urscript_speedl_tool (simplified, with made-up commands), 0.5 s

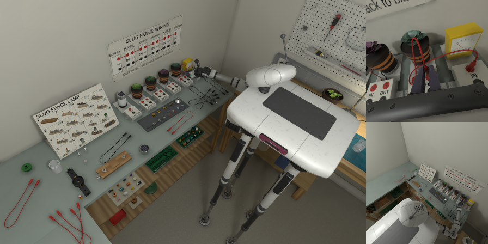R 139 1235 1582, -60 54 59, 70 0 71, 10. Base. Camera 2166, 7 76 65, 100 -9 0

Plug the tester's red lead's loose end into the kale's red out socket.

speedl(in_tool([-0.009, -0.002, 0.010, 0.00, 0.00, 0.00]), a=5)
rq_move(254)
set_base([0.000, 0.000, 0.000])
